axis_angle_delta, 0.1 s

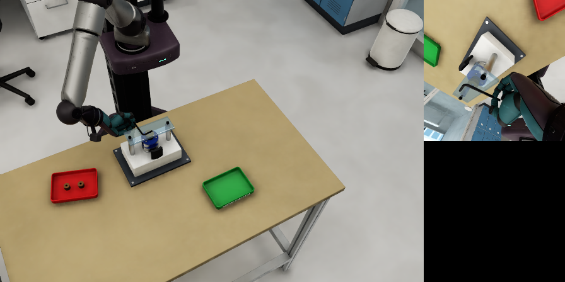R 452 -120 154, -10 99 -10, 1 -10 -99, 0, tips 17 38 105, 19 52 108, 7 44 64, -9 40 57, -21 40 52. Base. Camera 1347 -325 1255, -52 29 -80, 43 90 5

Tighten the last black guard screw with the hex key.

position: 0.0 0.0 2.0; rotation: -0.41 -0.13 0.90 2.2; gripper: 0.0; thumb: 0.3 1.1 -0.6; index: 0.2 -1.1 -0.7; middle: 0.0 0.1 -0.2; ring: -0.1 0.1 -0.1; little: 0.0 0.0 0.0
base: 0.0 0.0 0.0
